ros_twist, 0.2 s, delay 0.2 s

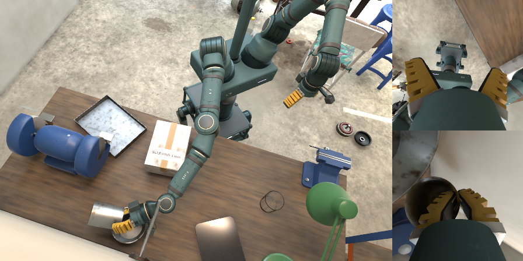R 538 -836 119, -8 -99 -12, 77 -14 63, 1. L 464 -30 330, 0 0 -100, 0 -100 0, 87. Camera 748 -719 1124, -38 29 -88, 47 88 9

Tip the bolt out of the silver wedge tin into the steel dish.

right_twist: {linear: {x: 0.008, y: 0.011, z: -0.002}, angular: {x: -0.15, y: 0.12, z: 0.00}}
right_gripper: {position: 0.000}
left_twist: {linear: {x: 0.000, y: 0.000, z: 0.000}, angular: {x: 0.00, y: 0.00, z: 0.00}}
left_gripper: {position: 0.087}
